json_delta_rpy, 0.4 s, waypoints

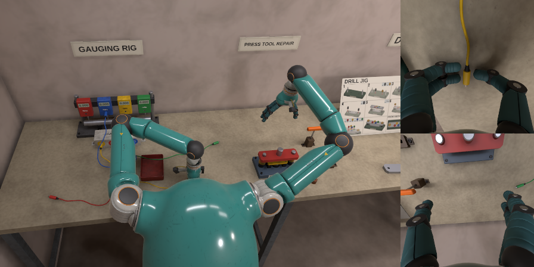R 445 -425 1065, 9 1 -100, 3 100 2, 126, tips 0 -75 146, 12 74 147, -12 74 147. L 272 -21 852, 0 -1 -100, 99 -14 0, 20, tips 0 19 129, 12 -18 131, -12 -18 130. Base. Camera -477 125 1923, 70 -15 -70, -16 -99 5

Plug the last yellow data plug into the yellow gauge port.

{"right": {"position": {"x": 0.2, "y": 0.0, "z": -0.1}}, "left": {"position": {"x": 0.0, "y": 0.5, "z": -1.3}, "grip": 0.10, "thumb": {"thumb_x": 0.0, "thumb_y": -4.0, "thumb_z": 0.0}, "index": {"index_x": 0.0, "index_y": 4.5, "index_z": 0.0}, "middle": {"middle_x": 0.0, "middle_y": 4.5, "middle_z": 0.0}}, "base": {"forward": 0.2, "left": 0.0, "turn_left": 0.0}}
